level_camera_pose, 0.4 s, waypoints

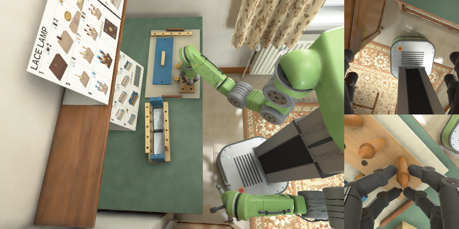R 6 1132 611, 0 100 0, 67 0 -74, 14, tips 18 -14 148, 18 16 147, -18 9 147, -18 -10 147. L 156 1035 -39, 0 100 0, -27 0 96, 126, tips 18 74 147, 18 -74 147, -18 -74 147, -18 74 147. Base. Camera 1213, -8 94 33, 100 8 0
R502783403500600500567500426014t500500500i500500500m500500500r500500500 L539759240500600500473500596126t500500500i500500500m500500500r500500500 B500500500

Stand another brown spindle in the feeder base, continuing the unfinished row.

R502783403499600500568501427000t500503499i500496499m500498499r500502499
